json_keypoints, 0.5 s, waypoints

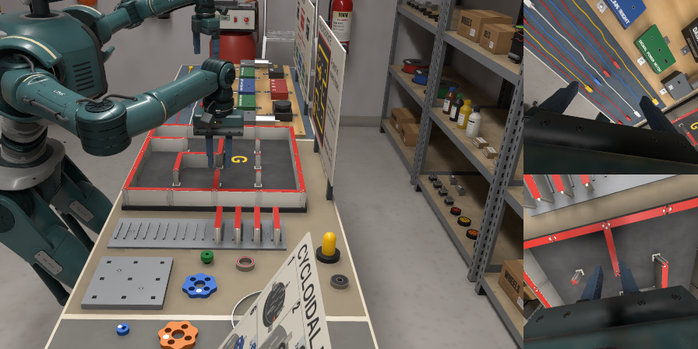R 466 -206 941, 0 1 -100, -100 0 0, 29. L 386 438 1037, 0 0 -100, 57 -82 0, 110. Base. Camera 532 -1289 1448, 3 89 -45, 100 -2 3
{"right": {"points": [465.5, -206.9, 1060.9, 490.5, -206.0, 941.0, 441.5, -206.2, 940.8]}, "left": {"points": [386.5, 437.7, 1157.5, 423.7, 384.7, 1037.3, 349.0, 491.1, 1037.6]}, "base": [0.0, 0.0, 0.000]}

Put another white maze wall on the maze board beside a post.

{"right": {"points": [473.3, -377.2, 1048.1, 498.0, -376.7, 928.2, 449.0, -376.8, 928.1]}, "left": {"points": [386.6, 437.6, 1157.5, 423.8, 384.6, 1037.3, 349.1, 491.0, 1037.6]}}
